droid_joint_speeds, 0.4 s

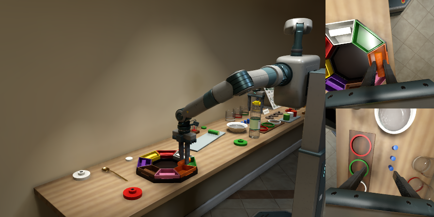R joints 62 64 -78 124 -107 86 -31, 464 -338 123, 0 0 -100, 100 0 0, 95. L joints 59 100 -93 96 93 -57 84, 307 726 86, -1 -1 -100, -100 1 1, 24. Torso joints 857. Base. Camera -639 1829 764, 68 -68 -26, -71 -71 -1

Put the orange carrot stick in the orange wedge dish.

[0.00, 0.00, 0.00, 0.00, 0.00, 0.00, 0.00, 0.26, -0.02, -0.02, -0.03, -0.02, 0.01, 0.06, -0.01, 0.84, 0.000, 0.000, 0.000, 0.000]
